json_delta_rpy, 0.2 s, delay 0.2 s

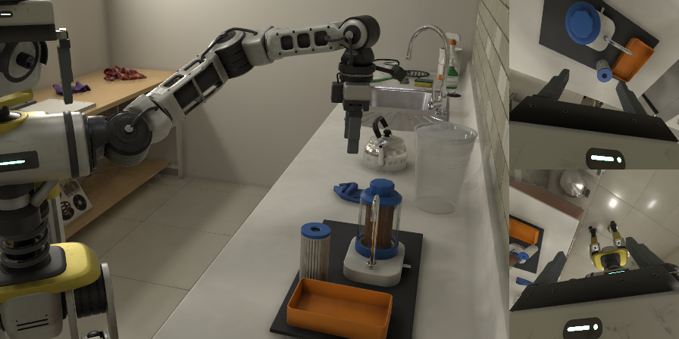R 337 53 477, 0 0 -100, 0 -100 0, 110. L 188 643 308, 0 -1 -100, 90 -44 1, 87. Base. Camera 1099 90 647, -87 33 -36, 36 93 0

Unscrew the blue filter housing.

{"left": {"position": {"x": -2.6, "y": 30.0, "z": -21.1}, "rotation": {"roll": 0.0, "pitch": 0.2, "yaw": 7.7}}}
